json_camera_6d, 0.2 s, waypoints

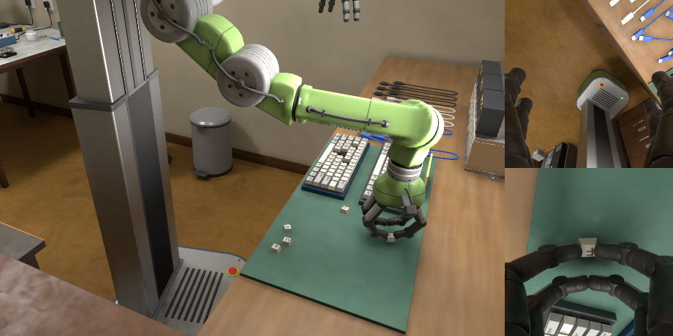R 281 133 853, 0 82 57, -100 -3 4, 10, tips 18 -13 130, 18 13 131, -18 5 130, -18 -7 130. L 275 -499 1320, 0 85 52, 39 48 -78, 126, tips 18 74 147, 18 -74 147, -18 -74 147, -18 74 147. Base. Camera 1378, 0 -85 -52
{"right": {"position": [0.281, 0.133, 0.853], "rotation": [-0.047, 0.568, -0.822, -0.999, -0.027, 0.038], "gripper": 0.010, "thumb": [0.018, -0.013, 0.130], "index": [0.018, 0.013, 0.131], "middle": [-0.018, 0.005, 0.130], "ring": [-0.018, -0.007, 0.130]}, "left": {"position": [0.275, -0.499, 1.320], "rotation": [0.921, -0.202, 0.333, 0.390, 0.482, -0.785], "gripper": 0.126, "thumb": [0.018, 0.074, 0.147], "index": [0.018, -0.074, 0.147], "middle": [-0.018, -0.074, 0.147], "ring": [-0.018, 0.074, 0.147]}, "base": [0.000, 0.000, 0.000]}

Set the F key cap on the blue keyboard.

{"right": {"position": [0.280, 0.130, 0.851], "rotation": [-0.042, 0.564, -0.824, -0.999, -0.024, 0.034], "gripper": 0.000, "thumb": [0.018, -0.010, 0.129], "index": [0.018, 0.008, 0.128], "middle": [-0.018, 0.002, 0.128], "ring": [-0.018, -0.004, 0.128]}, "left": {"position": [0.275, -0.499, 1.320], "rotation": [0.921, -0.202, 0.333, 0.389, 0.484, -0.784], "gripper": 0.126, "thumb": [0.018, 0.074, 0.147], "index": [0.018, -0.074, 0.147], "middle": [-0.018, -0.074, 0.147], "ring": [-0.018, 0.074, 0.147]}, "base": [0.001, 0.000, 0.000]}
